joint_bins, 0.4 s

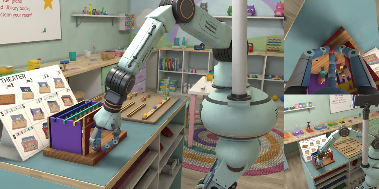R joints -62 57 77 -35 39 72, 350 535 47, 32 0 -95, 91 27 30, 12, tips 0 -14 146, 13 8 146, -10 6 146. Torso joints 309. Base. Camera -120 1361 476, 35 -90 -25, -93 -36 2

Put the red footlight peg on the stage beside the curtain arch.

129 130 125 128 128 126 0 128 128 128 127 129 129 129 127 128 128 128 128 128
